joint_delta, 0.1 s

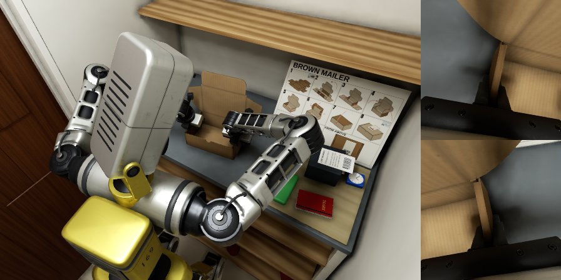R joints 105 25 -123 100 -108 57 85, 517 -104 24, 42 -1 -91, -3 -100 0, 10. L joints 108 25 -126 100 -109 52 84, 527 106 29, 46 -1 -89, -2 -100 0, 9. Torso joints 378. Base. Camera -193 -334 838, 60 32 -73, 41 -91 -5

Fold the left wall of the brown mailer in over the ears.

R499498498500492499506499 L470498503488477497506499 T499 B500500500
